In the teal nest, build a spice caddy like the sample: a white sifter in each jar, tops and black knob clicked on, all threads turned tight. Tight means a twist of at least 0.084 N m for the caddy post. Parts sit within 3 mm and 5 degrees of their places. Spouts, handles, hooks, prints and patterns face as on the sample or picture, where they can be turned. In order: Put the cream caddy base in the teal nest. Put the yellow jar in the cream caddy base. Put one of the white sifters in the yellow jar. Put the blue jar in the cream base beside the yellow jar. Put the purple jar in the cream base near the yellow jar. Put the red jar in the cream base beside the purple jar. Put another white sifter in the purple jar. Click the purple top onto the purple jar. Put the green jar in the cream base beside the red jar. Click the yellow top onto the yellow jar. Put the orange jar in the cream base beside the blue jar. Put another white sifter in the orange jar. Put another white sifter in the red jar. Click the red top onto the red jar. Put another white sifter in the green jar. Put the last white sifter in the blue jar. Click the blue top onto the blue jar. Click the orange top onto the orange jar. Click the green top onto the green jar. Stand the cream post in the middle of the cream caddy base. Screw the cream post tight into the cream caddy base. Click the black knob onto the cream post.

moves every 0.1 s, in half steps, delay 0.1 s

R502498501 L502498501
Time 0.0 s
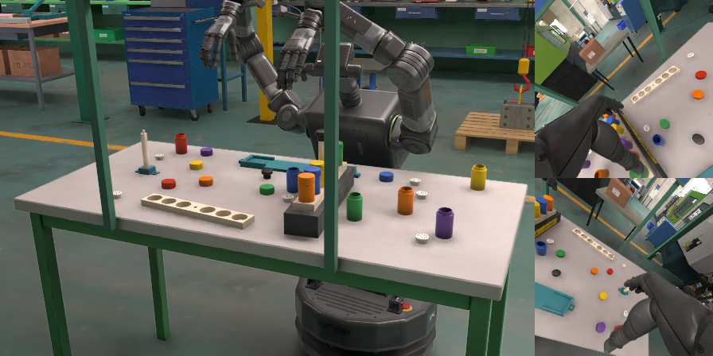C520 R464581745500600500445500416096t515488623i521606624m504606625r487607622l472604602e480582825 L515583668500600500555500584096t515512623i521394624m504394625r487393622l472396602e593576666

R502498499 L502500499
hold
R504500499e498492507 L504500499e505494496
Re497484513 Le509486495
Re494480516 L504498501e511482495
Re494478516 Le509482493
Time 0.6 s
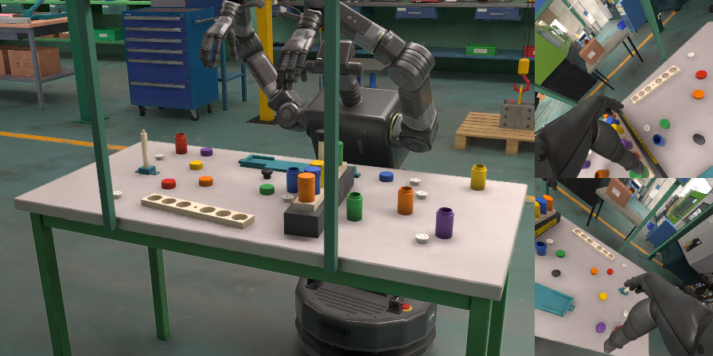C520 R464581744500600500445500416096t515488623i521606624m504606625r487607622l472604602e480581827 L515583667500600500555500584096t515512623i521394624m504394625r487393622l472396602e594575666

R499502498e494476516 Le510480493
Re495472518 Le513476494
Re493470521 L502502499e513472496
Re494466523 Le513470496
Re494464523 Le514468498
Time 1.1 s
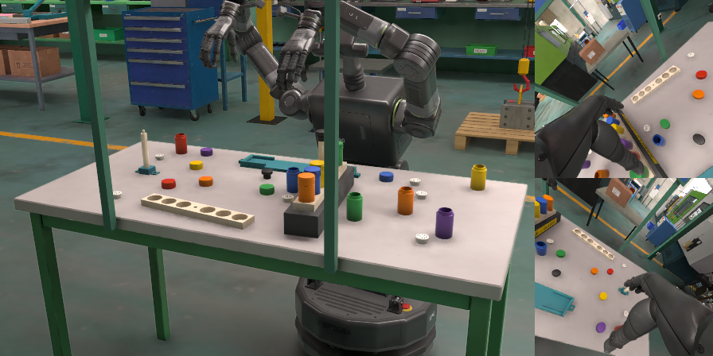C520 R464581744500600500445500416096t515488623i521606624m504606625r487607622l472604602e479574831 L515584667500600500555500584096t515512623i521394624m504394625r487393622l472396602e597569665

Re493464521 Le514468498
Re495464520 Le515468500
Re495464518 L504500499e513470501
Re495464518 Le511468501
R502498501e494464516 Le511468501
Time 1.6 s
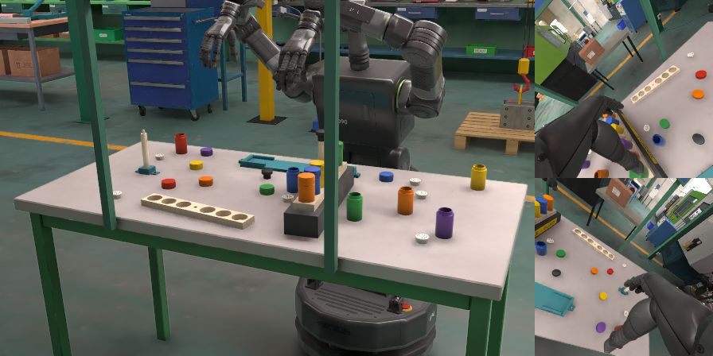C520 R464581744500600500445500416096t515488623i521606624m504606625r487607622l472604602e478565837 L515584667500600500555500584096t515512623i521394624m504394625r487393622l472396602e601560664

Re496464516 L502498501e511468503
Re496464514 L502498501e509468504
Re496464514 Le509468504
R504496501e497464511 Le507468504
R504496501e496470509 Le507474502
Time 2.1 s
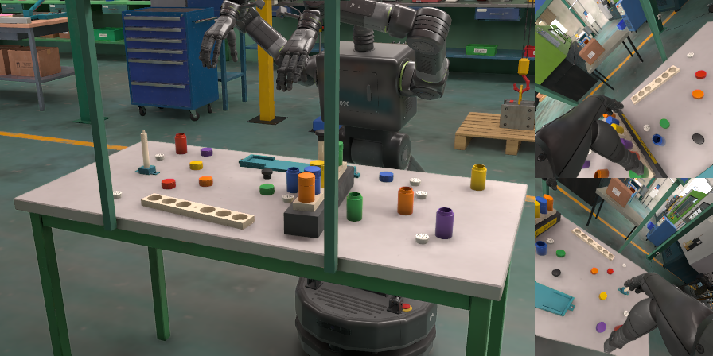C520 R464581745500600500445500416096t515488623i521606624m504606625r487607622l472604602e476555841 L515584668500600500555500584096t515512623i521394624m504394625r487393622l472396602e604552665

Re496474507 L504496501e505478503
Re498478507 Le505480503
R502496499e498482507 Le503484503
Re497488505 Le502488501
R502494501 L502496499
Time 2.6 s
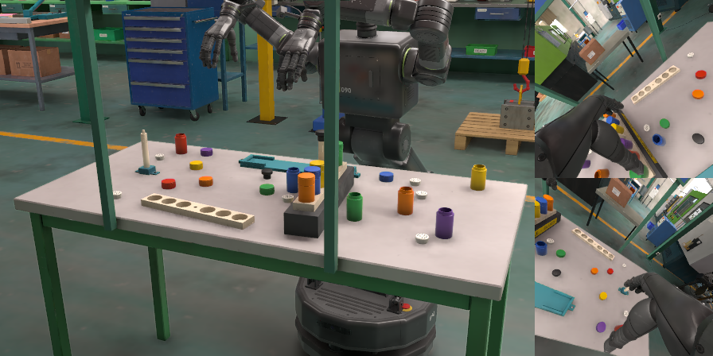C520 R464581745501600500445500416096t515488623i521606624m504606625r487607622l472604602e476548842 L516583668500600500555500584096t515512623i521394624m504394625r487393622l472396602e605546666

hold
hold
hold
R504496499
hold
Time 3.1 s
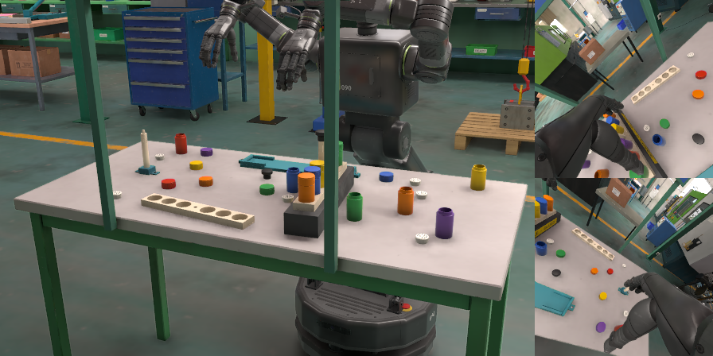C520 R464581745501600500445500416096t515488623i521606624m504606625r487607622l472604602e476548843 L515583668500600500555500584096t515512623i521394624m504394625r487393622l472396602e605546666

Li501500500r500516501l500505502
Li502500500m501500500r500543492l502529507
Li502500500m502500500r502561465l506557491
Lr503546448l507557463
Ll504531455
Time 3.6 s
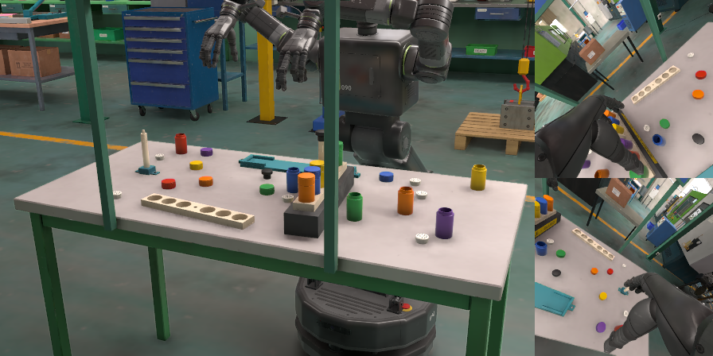C520 R464581745500600500445500416096t515488623i521606624m504606625r487607622l472604602e476547843 L515583668500600500555500584096t515512623i523395624m505394625r488451599l476444602e605546666

Ll500507469
Ll500500490
Lr500499496l501499495
hold
Ri501500500m501500500r500484501l500495502 Lr500500498l500500498
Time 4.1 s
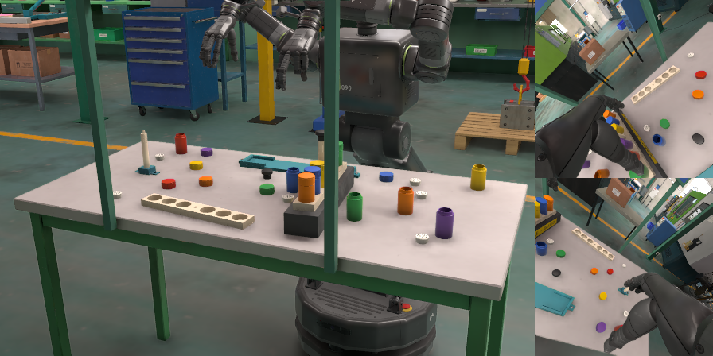C520 R464581745500600500445500416096t515488623i521606624m504606625r487607622l472604602e476547843 L515583668500600500555500584096t515512623i523394624m506394625r490460568l479461561e605545666

Ri502500500r500456492l502471507 Lr500500499
Ri502500500m502500500r502439465l506443491
Rr503454448l507443463
Rl504469455 Ll500499500
Rr501497482l500493469
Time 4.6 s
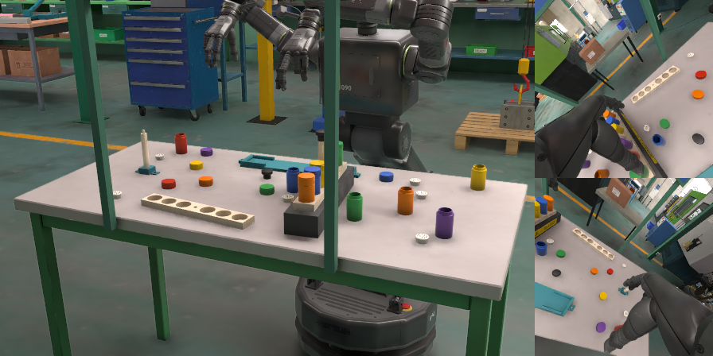C520 R464581745500600500445500416096t515488623i523606624m506606625r490540579l479539581e476547843 L515583668500600500555500584096t515512623i523394624m506394625r490460566l478462560e605545666

Rl500500490
Rr500501496l501501495
Rr500501496 B499495506
Rr500500498l501500498 B497486518
Rr500500499 B495474534
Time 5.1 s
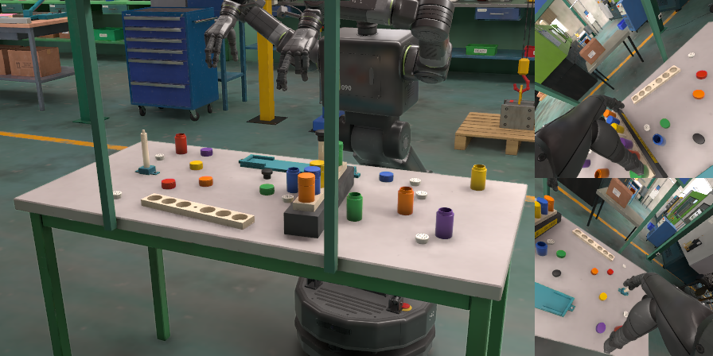C520 R464581744500600500446500416096t515488623i523606624m506606625r490540567l479539560e475547843 L516583667500600500554500584096t515512623i523394624m506394625r490460566l478461560e605545666

B493462547
B491453558
Rl500501500 B490447566
B491444569
B491443571
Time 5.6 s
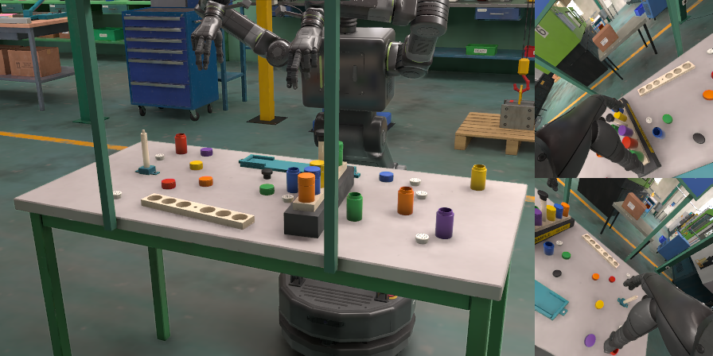C520 R454581736500600500465500406096t515488623i523606624m506606625r490540566l479539559e448548836 L521583672500600500535500594096t515512623i523394624m506394625r490460566l478461560e608545686

B491446568
B492451563
B493458553
B494467542
B495478528
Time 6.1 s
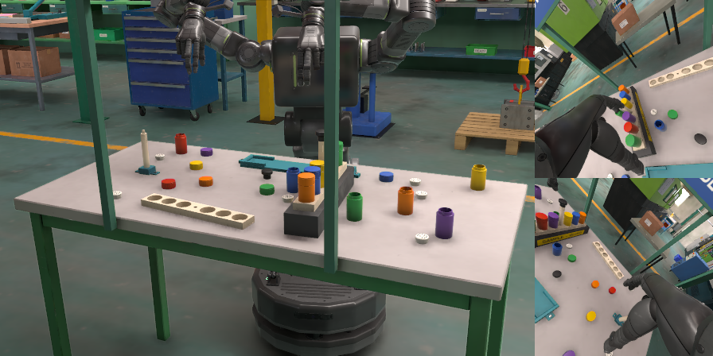C520 R445581725500600500487500401096t515488623i523606624m506606625r490540566l479539559e415547819 L525583678500600500513500599096t515512623i523394624m506394625r490460566l478461560e607546713

B497490514
hold
hold
hold
hold
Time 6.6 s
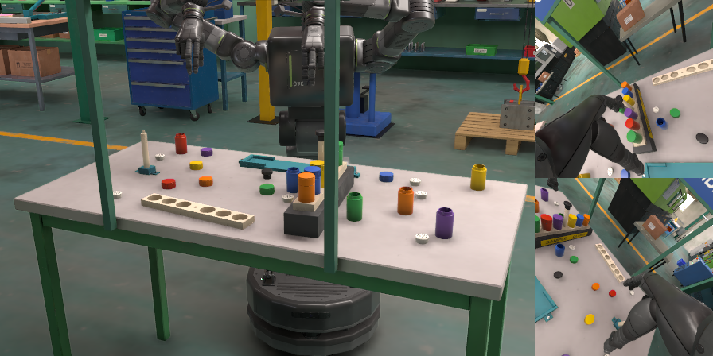C520 R446581722500600500491500400096t515488623i523606624m506606625r490540566l479539559e409547814 L527583678500600500509500600096t515512623i523394624m506394625r490460566l478461560e607546719

hold
hold
hold
hold
hold
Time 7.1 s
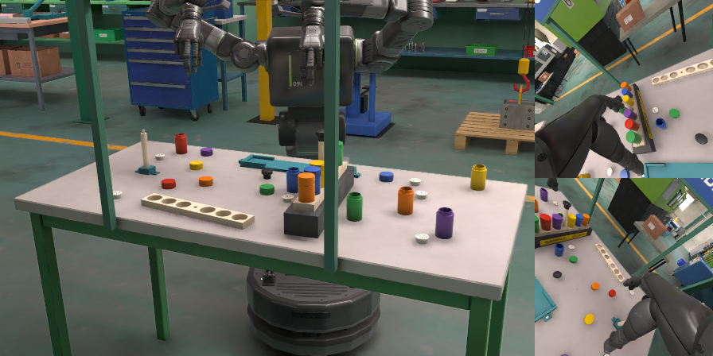C520 R445581722500600500491500400096t515488623i523606624m506606625r490540566l479539559e409547814 L526583678500600500509500600096t515512623i523394624m506394625r490460566l478461560e606545719

hold
hold
R500498500
R497498497496498501500
R491500490492494502500
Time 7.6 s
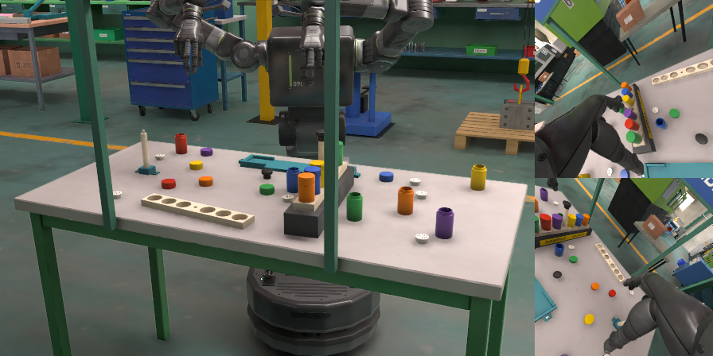C520 R444581722500600500491500400096t515488623i523606624m506606625r490540566l479539559e409547814 L526583678500600500509500600096t515512623i523394624m506394625r490460566l478461560e606545719

R483502484488492503500
R477506477485490506500e482536503
R473508472480486510500e480546502
R471510464474482511500e477560498
R471510456472480512500e473572491
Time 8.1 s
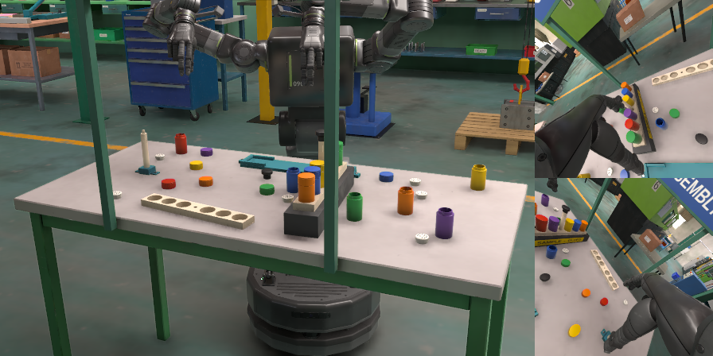C520 R439582717497599489499489401096t515488623i523606624m506606625r490540566l479539559e405555814 L526583678500600500509500600096t515512623i523394624m506394625r490460566l478461560e606545719

R471512448472482512500e473578479
R469514440473486506500e475584470
R463520434478494496500e478588458
R458528425485504483500e480586445
R456540417495510474500e489584430
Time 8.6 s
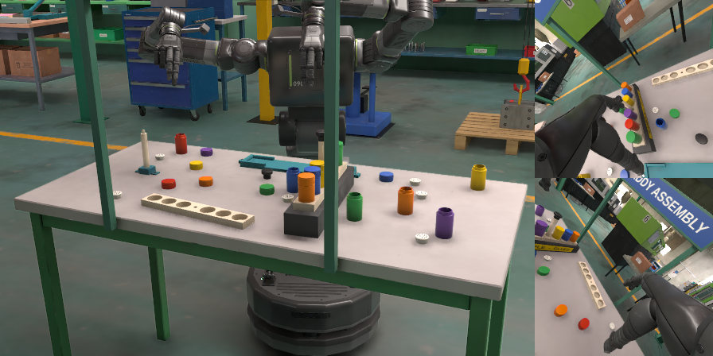C520 R430587700496594465512465407096t515488623i523606624m506606625r490540566l479539559e399576808 L526583678500600500509500600096t515512623i523394624m506394625r490460566l478461560e606545719

R461552407501514468500e497578416
R476564399507514467500e506570403
R498570390512512470500e515558392
R520574386516510477500e525546383
R540570383517508485500e534528378
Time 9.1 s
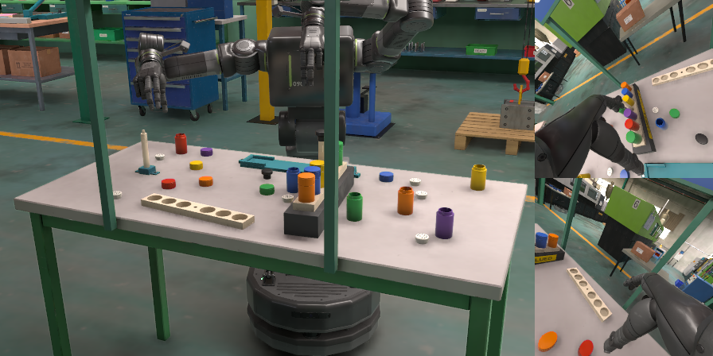C520 R424603675518594470494470405096t515488623i523606624m506606625r490540566l479539559e399595785 L526583678500600500509500600096t515512623i523394624m506394625r490460566l478461560e606546719

R557564384518506491500e544514377
R571552391518504499500e553498379
R577538397517502508500e562482383
R577524405515504515500e568468389
R572510415514506519500e575456398
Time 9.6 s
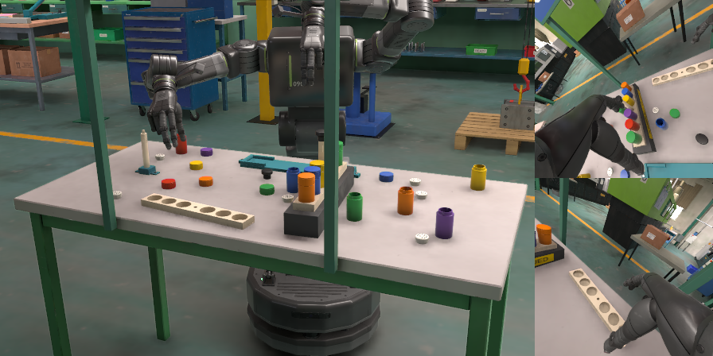C520 R441617647519597484490486401096t515488623i523606624m506606625r490540566l479539559e411597754 L526583678500600500509500600096t515512623i523394624m506394625r490460566l478461560e606545719

R560500427514512519500e578446407
R543490440515520515500e577448426
R525484456513528511500e572448438
R512478470512530507500e565450450
R504472478510532506500e560452462
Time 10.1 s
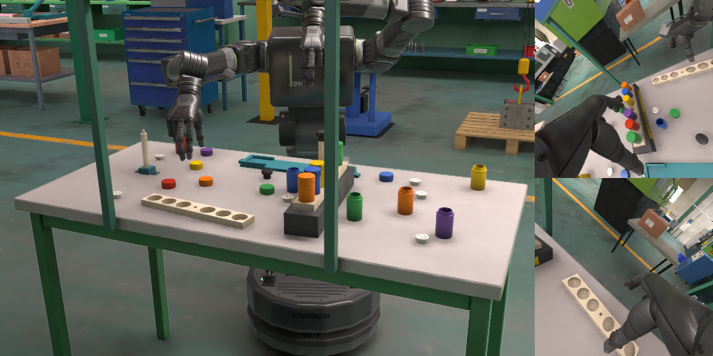C520 R452617631505600496477497403096t515488623i523606624m506606625r490540566l479539559e431585732 L526583678500600500509500600096t515512623i523394624m506394625r490460566l478461560e606545719

R499468484507530504500e556458470
R497464488504528505500e549462476
R498466492503524503500e545470481
R499468496501520504500e537474485
R499474498501516502500e530482489
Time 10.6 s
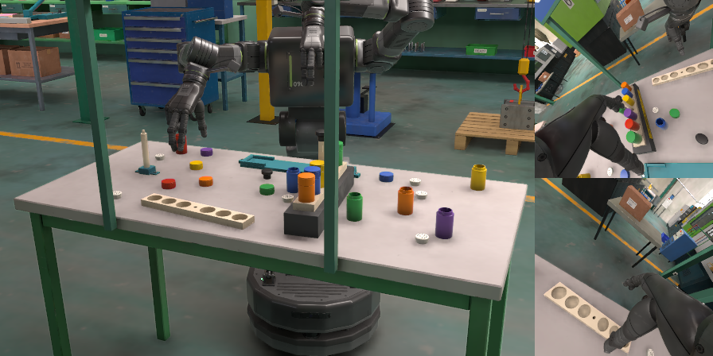C520 R451609627502600500454501411096t515488623i523606624m506606625r490540566l479539559e443574726 L526583678500600500509500600096t515512623i523394624m506394625r490460566l478461560e606545719

R498478501499512502500e519486495
R499488502
R501490502
hold
hold
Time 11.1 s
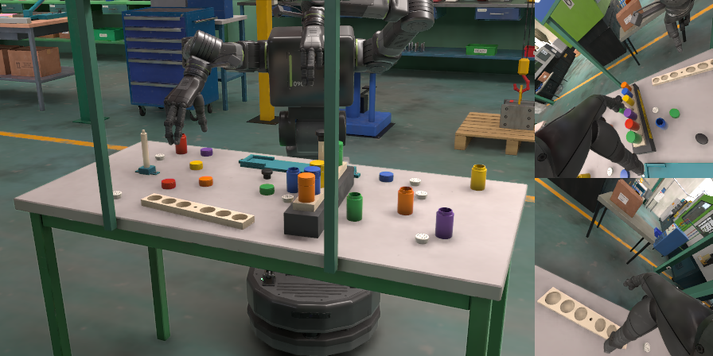C520 R450606626500600500448500415096t515488623i523606624m506606625r490540566l479539559e447571725 L526583678500600500509500600096t515512623i523394624m506394625r490460566l478461560e606545719

hold
hold
hold
R504496505
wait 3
R501502504t500503501i500494501m500497500 L509500502t500497501i500506501m500503500
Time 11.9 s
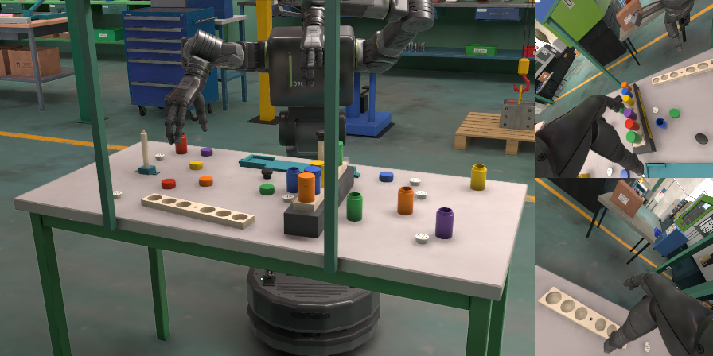C520 R451606627500600500448500415096t515488623i523606624m506606625r490540566l479539559e447571725 L526583678500600500509500600096t515512623i523394624m506394625r490460566l478461560e606545719

R501508504t500508501i500489501m500492500 L518502499t500492501i500511501m500508500
R501516504t500512501i500486501m500488500 L536506496t500488501i501514501m500512500
R502520501t500512500i501494500m500488500 L552510494t500488500i501512500m500512500
R502528501t500504500i501496500m500495500 L572516490t500489500i500511500m500512500
R503534503t500504500i500498500m500495500 L587522486t500488500i500504500m500512500
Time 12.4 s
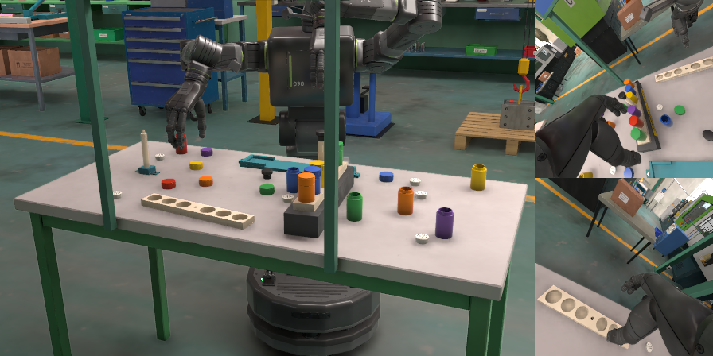C520 R451610627500600500448500415076t515501624i524592626m506593625r490540566l479539559e446572725 L534585677500600500509500600074t515498624i524412626m506408625r490460566l478461560e612547720

R501546504t500506500i500497500m500497500r500500499 L601528484500498500500t500493500i500504500m500505500e585530522
R501552502t500503500i500499500m500498500r499500500 L608530484t500495500i500504500m500505500e590530531
R501560502t500505500i500498500m500498500r500500499 L610532484t500497500i500502500m500501500
R501562502t500499500i500500499m500499500r500500501 L610534484t500491500i500504500m500505500r500500498l501500498
R501568504i500501500r501500500 L610538484t500499500i500501500m500501500r499500500l501500500
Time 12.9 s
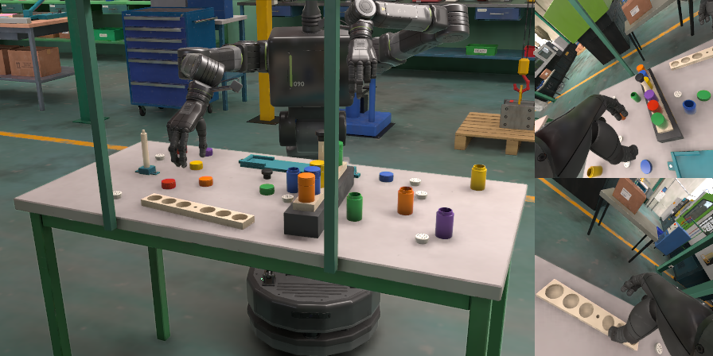C520 R451621627500600500448500415069t515506624i524589626m506590625r490540566l479539559e443579725 L557592673500600500508500600056t515489624i524418626m506417625r490460566l478461560e633555726

R501566504i500501500r500500501e499528496 L607540482500498500500r500500501
R499562502r499500500 L605542483r500500501
R499556502 L605542483e560540550
R499550502 L606542485e557536555
R499542502 L606542485
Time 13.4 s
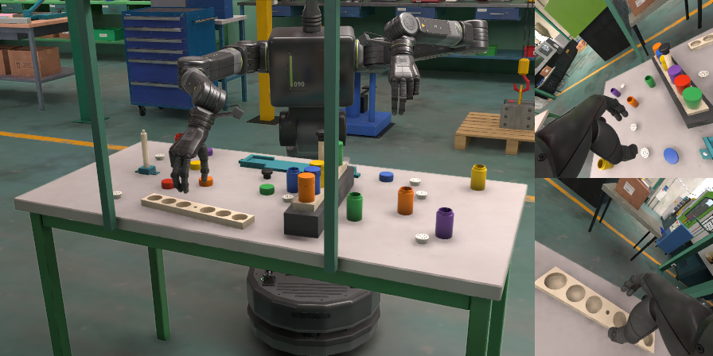C520 R451640627500600500448500415070t515505624i524589625m506589625r490540566l479539560e442586725 L587604668500600500507500600054t515487624i524419626m506418625r490460566l479461559e652567737

R499532502501502502500r501500500 L603544483500498500500
R501526502 L603548483
R501518502500500500500 L601548484
R499512502 L599550484
L596554485499498498500
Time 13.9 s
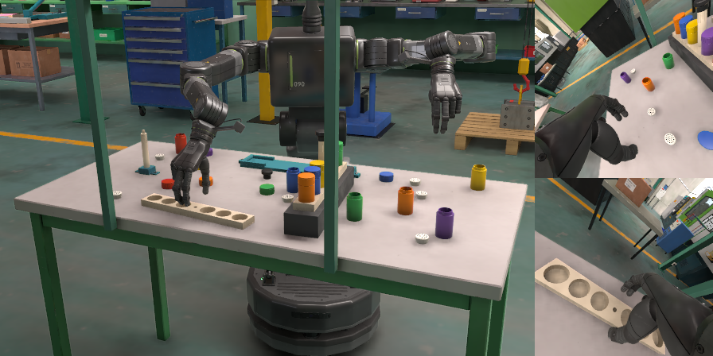C520 R451647627500600500447500415070t515505624i524589625m506589625r490540566l479539560e444590725 L614616664499600501507499600054t515488624i524419626m506418625r490460566l479461559e662577750

L592556486e517518531
R499498502 L582554487e510514522
L570552489e509510518
L554546493
L540538495
